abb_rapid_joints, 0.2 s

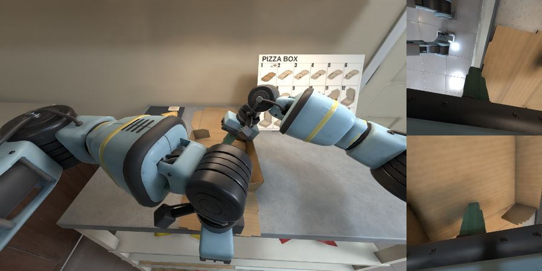R joints 117 26 -79 80 -82 76 -125, 597 -53 16, 3 44 -90, 3 90 44, 0. L joints 124 11 -87 122 94 -91 19, 321 -14 0, -2 0 -100, 100 -4 -2, 0. Torso joints 330. Base. Head 3 39. Camera 222 4 362, 78 4 -63, 5 -100 0
T_ROB_R: MoveAbsJ [117.3,26.0,-78.7,80.4,-81.8,76.4,-125.1], vmax, fine, tool0;
T_ROB_R: g_MoveTo 0.0;
T_ROB_L: MoveAbsJ [124.3,10.7,-87.0,121.6,94.4,-91.2,18.7], vmax, fine, tool0;
T_ROB_L: g_MoveTo 0.0;
Set_torso [329.8];
Set_base [0.0,0.0,0.0];
Set_head [2.8,39.0];

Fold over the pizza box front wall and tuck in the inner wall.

T_ROB_R: MoveAbsJ [116.6,25.6,-79.2,79.7,-82.0,76.3,-125.4], vmax, fine, tool0;
T_ROB_L: MoveAbsJ [125.7,10.7,-85.3,121.0,95.6,-92.4,18.2], vmax, fine, tool0;
Set_base [0.1,0.0,0.0];
Set_head [2.7,38.9];
